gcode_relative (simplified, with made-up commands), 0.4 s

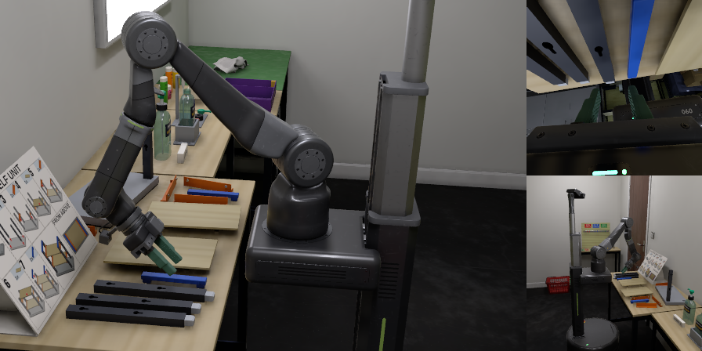R 338 102 861, -68 0 -73, -6 -100 6, 42. Base. Camera 36 1530 1669, 7 -92 -37, -100 -8 3

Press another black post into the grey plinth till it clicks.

G91 G1 X-5.2 Y8.9 Z-4.6 A2.3 B1.2 C1.5 S41.6
